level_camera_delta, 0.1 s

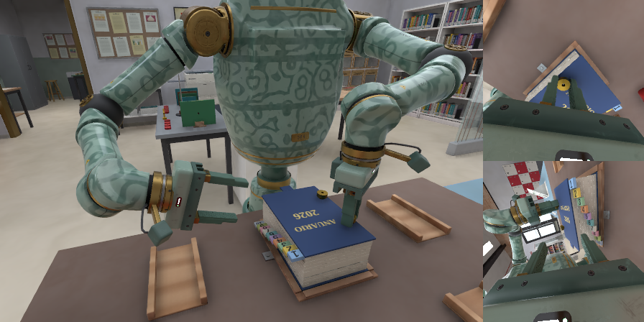R -18 249 387, 91 31 28, -30 95 -9, 65. L 209 299 399, 0 100 0, -65 0 -76, 22. Base. Camera 403, -1 40 92, 100 3 0

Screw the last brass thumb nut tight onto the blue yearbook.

R500500500 L500499500500557500490 B500500500
